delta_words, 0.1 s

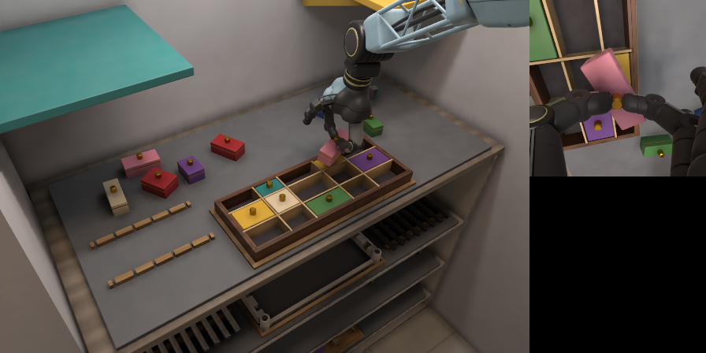R 178 667 867, -12 99 11, -41 -15 90, 9, tips 0 -18 157, 30 94 176, 0 14 159, -30 94 176. Camera 793, 0 67 74, 100 0 0

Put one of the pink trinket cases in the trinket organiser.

R left 50 down 3 near 23 tipaway 1 cw 10 close 9t500511494i500500500m500482490r500500500
